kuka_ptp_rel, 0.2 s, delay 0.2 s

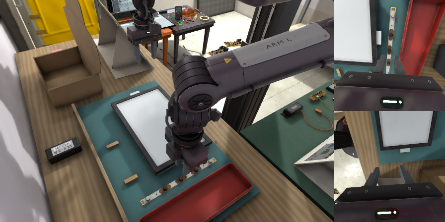R joints 95 20 -112 99 -70 1 72, 439 -51 166, 0 0 -100, 99 11 0, 54. L joints 69 55 -88 75 -72 -7 115, 508 373 90, 0 0 -100, -11 99 0, 24. Torso joints 831. Base. Camera 680 616 593, -31 -63 -71, -90 43 2

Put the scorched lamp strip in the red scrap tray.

R: PTP_REL {A1 0.01, A2 0.03, A3 0.01, A4 0.07, A5 0.00, A6 -0.03, A7 0.04}
L: PTP_REL {A1 -1.98, A2 -1.70, A3 -0.44, A4 -2.86, A5 2.50, A6 0.03, A7 -1.27}
